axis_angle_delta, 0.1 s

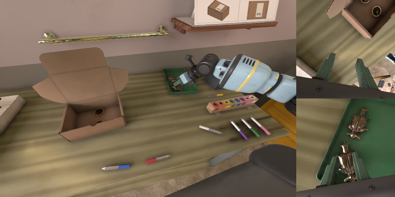R 661 -343 40, 55 19 -81, 33 -94 1, 29. L 540 329 213, 0 -17 -98, -86 -51 9, 45. Base. Head -17 46. Camera 226 -24 431, 67 -20 -72, -29 -96 0

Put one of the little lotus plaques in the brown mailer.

right position: 0.2 0.0 -0.4; rotation: -0.34 0.94 0.03 8.1; gripper: 4.5
left position: 0.0 0.0 0.0
base: 0.0 0.0 0.0
